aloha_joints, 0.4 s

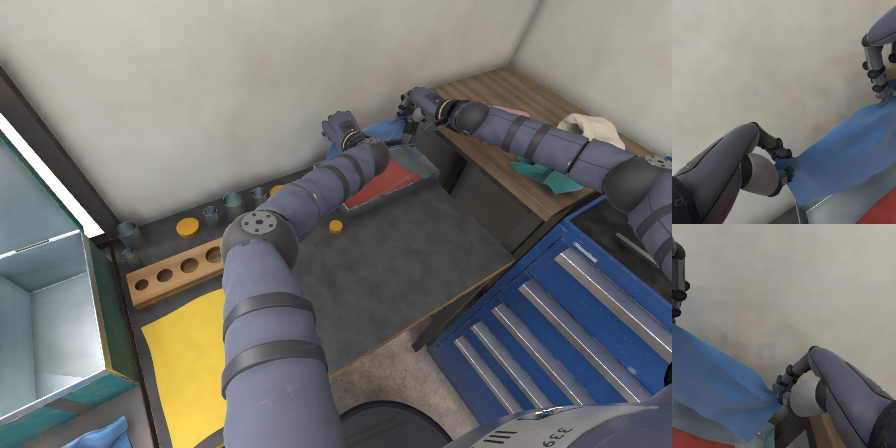R joints 77 36 -87 60 38 -17 48, 811 -244 160, 51 11 -85, 84 17 52, 0, tips 12 43 123, 23 50 126, 6 57 123, -10 43 56, -22 41 51. L joints 79 0 -96 55 12 -55 95, 773 -50 152, 54 -5 -84, -84 -8 -53, 0, tips 16 -40 123, 25 -51 125, 6 -55 123, -10 -43 56, -22 -42 51. Torso joints 687. Base. Camera 170 213 665, 55 -26 -80, -33 -94 8
[1.380, 0.005, -1.682, 0.963, 0.204, -0.958, 1.652, 0.00, 0.016, -0.040, 0.123, 0.025, -0.051, 0.125, 0.006, -0.055, 0.123, -0.010, -0.043, 0.056, -0.022, -0.042, 0.051, 1.338, 0.634, -1.516, 1.055, 0.670, -0.299, 0.843, 0.00, 0.012, 0.043, 0.123, 0.023, 0.050, 0.126, 0.006, 0.057, 0.123, -0.010, 0.043, 0.056, -0.022, 0.041, 0.051, 0.687, 0.000, 0.000, 0.000]

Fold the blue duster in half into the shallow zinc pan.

[1.322, -0.086, -1.688, 0.711, 0.110, -0.806, 1.705, 0.00, 0.017, -0.049, 0.119, 0.021, -0.044, 0.122, 0.006, -0.053, 0.122, -0.010, -0.043, 0.056, -0.021, -0.041, 0.052, 1.304, 0.497, -1.525, 0.805, 0.674, -0.159, 0.812, 0.00, 0.017, 0.060, 0.116, 0.020, 0.038, 0.121, 0.006, 0.053, 0.121, -0.010, 0.043, 0.056, -0.021, 0.041, 0.051, 0.687, 0.000, 0.000, 0.000]
